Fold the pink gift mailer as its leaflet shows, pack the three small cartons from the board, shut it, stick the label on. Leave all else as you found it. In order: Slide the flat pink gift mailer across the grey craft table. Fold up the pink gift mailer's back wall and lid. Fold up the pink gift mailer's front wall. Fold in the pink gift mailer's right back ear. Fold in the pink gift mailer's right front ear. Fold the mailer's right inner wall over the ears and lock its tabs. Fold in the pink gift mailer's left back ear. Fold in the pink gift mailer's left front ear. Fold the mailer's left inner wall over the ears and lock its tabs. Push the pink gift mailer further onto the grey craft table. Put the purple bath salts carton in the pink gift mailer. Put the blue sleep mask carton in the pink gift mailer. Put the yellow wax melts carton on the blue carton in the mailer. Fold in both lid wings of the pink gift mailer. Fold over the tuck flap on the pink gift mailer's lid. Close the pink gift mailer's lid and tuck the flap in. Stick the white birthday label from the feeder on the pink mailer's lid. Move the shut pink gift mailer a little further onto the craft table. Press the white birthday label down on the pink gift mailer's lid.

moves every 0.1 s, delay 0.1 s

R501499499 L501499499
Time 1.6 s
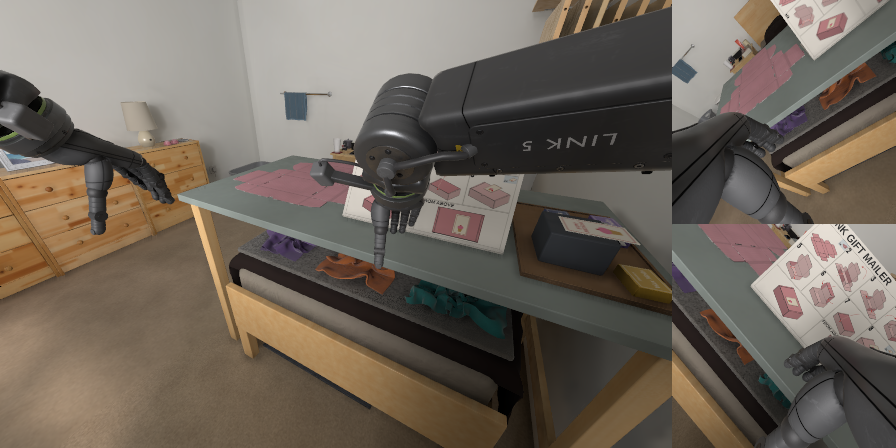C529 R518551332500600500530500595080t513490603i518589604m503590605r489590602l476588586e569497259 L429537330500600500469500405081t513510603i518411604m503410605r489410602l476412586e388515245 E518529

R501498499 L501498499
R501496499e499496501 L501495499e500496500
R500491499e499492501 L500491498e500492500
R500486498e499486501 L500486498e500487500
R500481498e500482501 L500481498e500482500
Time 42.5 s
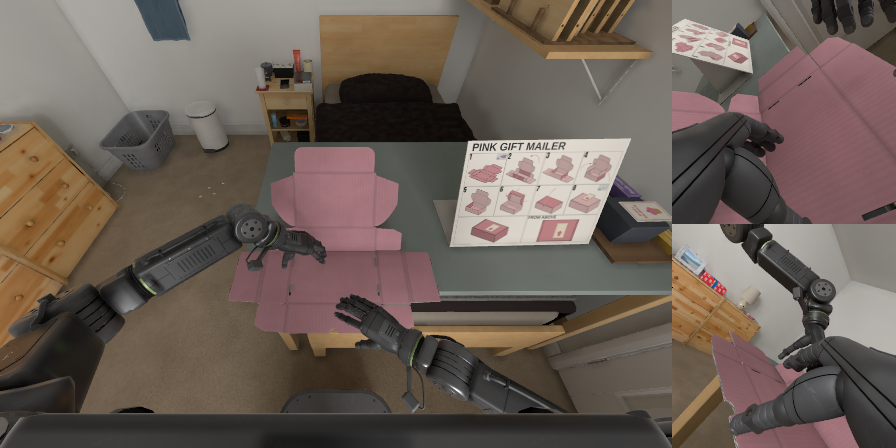C552 R510642291453582532433443547077t526501606i518587605m504594605r489596600l475592583e606603226 L479642331501600501402501482081t512510603i518411604m503410605r489409602l477412586e401595278 E500552

Rt493494498l501498502
hold
hold
hold
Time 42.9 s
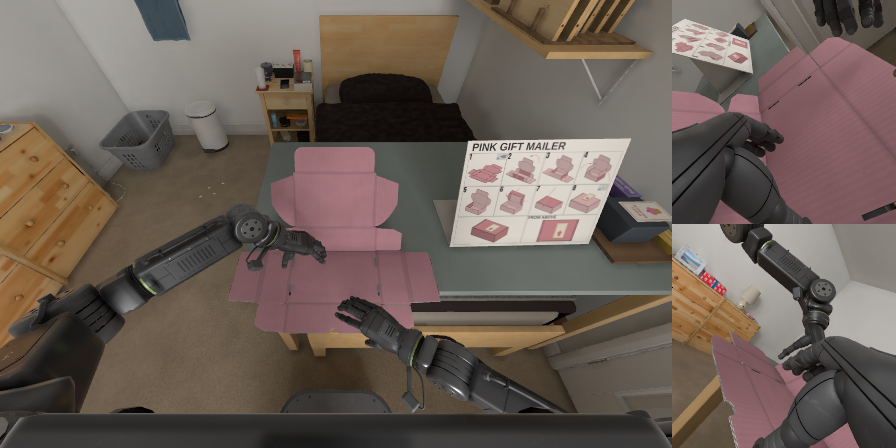C552 R510642291453582532433443547080t513489603i518586605m504590605r490590602l476588586e606603226 L479642331501600501402501482081t512510603i518411604m503410605r489409602l477412586e401595278 E500552

hold
hold
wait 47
R501516498t500509501i500495500m500495500r500495500l501497502 L504514498
R502532498t500515501i500490500m500490500r500489500l501492504 L508529497
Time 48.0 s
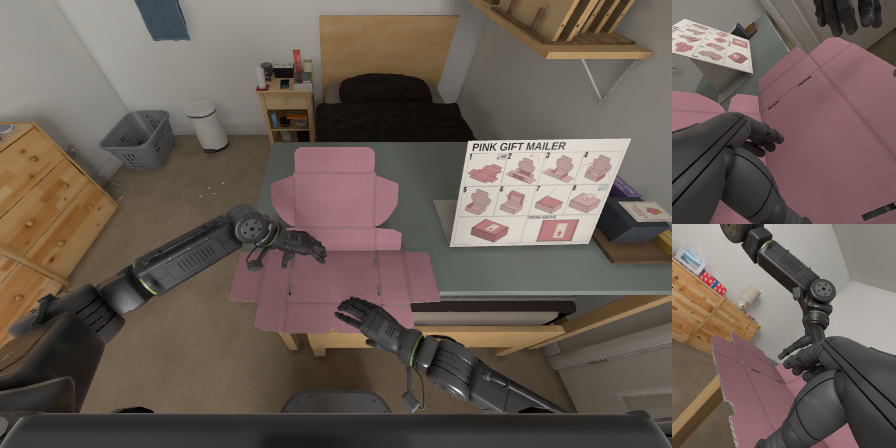C552 R510642291453582532433443547080t513489603i518588605m504590605r490590602l476588586e606603226 L479642331501600501402501482081t512510603i518411604m503410605r489409602l477412586e401595278 E500552

R502542504t500515501i500489500m500488500r500488500l501491504 L510536497
R502540512t500506500m500488500r500488500l500491504 L509533497
R501527520t499504500i500499499m500495500r500495500l500494503 L507525498
R501514524i500499500m499500500r500496500 L505519498
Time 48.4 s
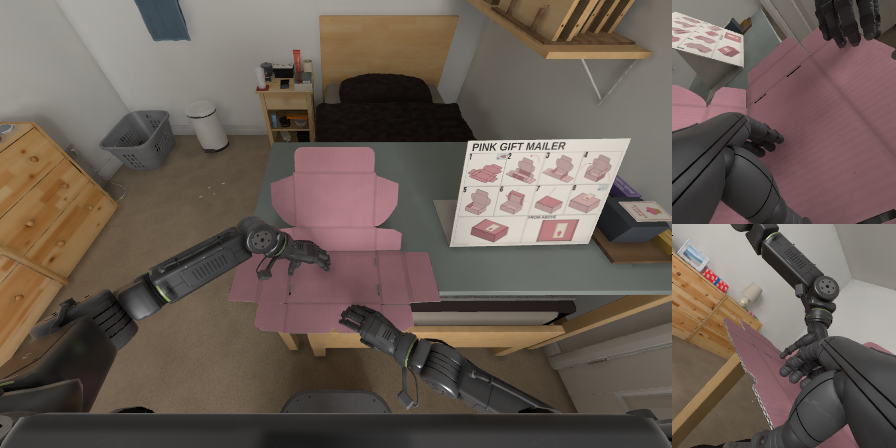C552 R510654293452582532433442547059t513504604i518576605m504576605r490576602l477578590e604606228 L482653330501600500402501482081t512510603i518411604m503410605r489409602l477412586e405599278 E500552

R501505518i500497500m500498500 L503512498500500500500
R501499510i500497500
R500486505498500497500m500497500
R499473503497500495500 Lm502498502
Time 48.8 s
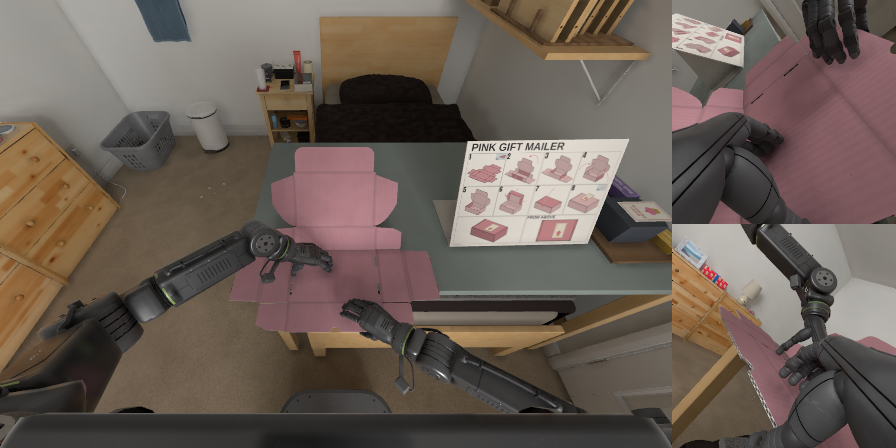C552 R510656299453582532433443547058t515503604i518573605m504574605r490574602l477574592e604607235 L483655331503600502402503482081t511511603i518411604m502412604r489409602l477412586e407601278 E500552

R497463508495500492500t496504500 Lt502499501
R496460515493500490500t495505500 Lm503497502
R497462525492500489500t495506500
R497467533492499488500t494508500 L499510498498501502500t502499500m504497502
